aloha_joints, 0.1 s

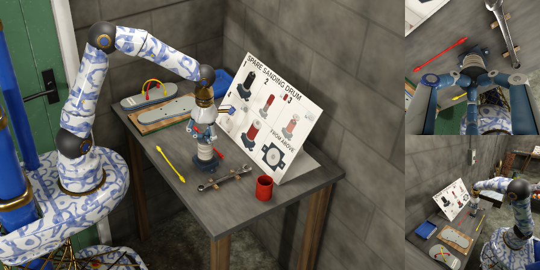R joints -22 24 -45 106 20 57 119, 474 -111 117, 1 -1 -100, -88 -48 -1, 12, tips 0 -12 132, 14 9 132, -11 5 132. Torso joints 492. Base. Camera -240 -1244 1248, 41 65 -64, 85 -53 0
[-0.378, 0.410, -0.791, 1.859, 0.341, 1.000, 2.085, 0.08, 0.000, -0.012, 0.132, 0.014, 0.009, 0.132, -0.011, 0.005, 0.132, 0.492, 0.000, 0.000, 0.000]

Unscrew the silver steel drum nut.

[-0.311, 0.390, -0.713, 1.855, 0.304, 0.994, 1.775, 0.00, 0.000, -0.002, 0.124, 0.001, 0.000, 0.121, 0.004, -0.002, 0.119, 0.492, 0.000, 0.000, 0.000]
